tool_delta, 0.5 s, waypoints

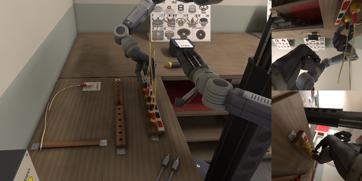R 53 427 696, -4 61 -79, 100 0 -5, 7, tips 15 31 124, 15 62 126, 7 45 64, -10 42 56, -22 41 51. L 167 297 682, -46 -46 76, -39 -66 -64, 0, tips 15 -41 123, 22 -51 126, 4 -50 125, -12 -51 122, -27 -53 109. Base. Camera 493, 2 56 83, 100 -3 0

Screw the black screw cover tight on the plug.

R497497503406500427501t500500500i500501500m500499506r500499509l501498507 L500500499500500500500t500498499i499503499m500501500r500500500l500500500 B500500500
